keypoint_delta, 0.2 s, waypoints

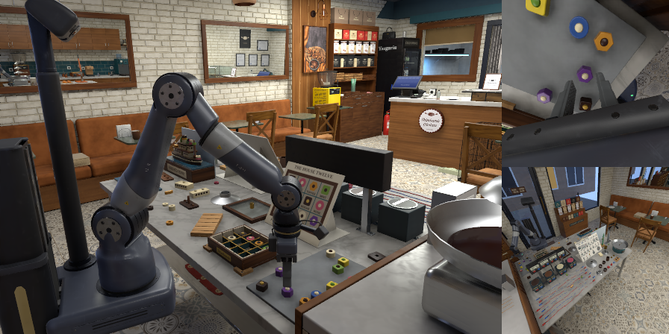R 76 502 785, 0 100 0, -12 0 -99, 34. Base. Camera 561, -1 26 97, 100 3 0

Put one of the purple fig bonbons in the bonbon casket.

R499509501 B500500500
